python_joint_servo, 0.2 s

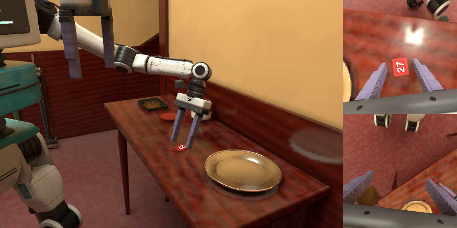R joints 105 2 -80 90 -75 100 -90, 367 64 332, 0 0 -100, 0 100 0, 128. L joints 50 35 -39 50 70 -97 65, 515 327 29, -18 -33 -93, -89 46 0, 64. Torso joints 368. Camera 751 -464 448, -31 88 -36, 94 33 0
right.servo_j([1.824, 0.029, -1.401, 1.563, -1.315, 1.744, -1.564])
right.gripper.move(0.128)
left.servo_j([0.873, 0.604, -0.672, 0.879, 1.216, -1.691, 1.133])
left.gripper.move(0.064)
torso.move(0.368)

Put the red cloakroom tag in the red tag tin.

left.servo_j([0.861, 0.592, -0.674, 0.859, 1.207, -1.665, 1.119])
